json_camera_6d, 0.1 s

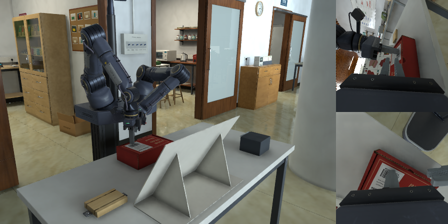R -171 138 1226, 0 96 26, 13 -26 96, 0. L -165 83 1307, -1 43 -90, -20 89 42, 13. Base. Camera 538, 1 -97 -26
{"right": {"position": [-0.171, 0.138, 1.226], "rotation": [-0.991, -0.039, 0.127, 0.133, -0.261, 0.956], "gripper": 0.000}, "left": {"position": [-0.165, 0.083, 1.307], "rotation": [-0.980, -0.183, -0.079, -0.199, 0.885, 0.420], "gripper": 0.013}, "base": [0.000, 0.000, 0.000]}

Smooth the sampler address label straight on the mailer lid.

{"right": {"position": [-0.182, 0.103, 1.204], "rotation": [-0.991, -0.040, 0.127, 0.133, -0.254, 0.958], "gripper": 0.040}, "left": {"position": [-0.165, 0.083, 1.307], "rotation": [-0.980, -0.182, -0.079, -0.199, 0.886, 0.420], "gripper": 0.053}, "base": [0.000, 0.000, 0.000]}
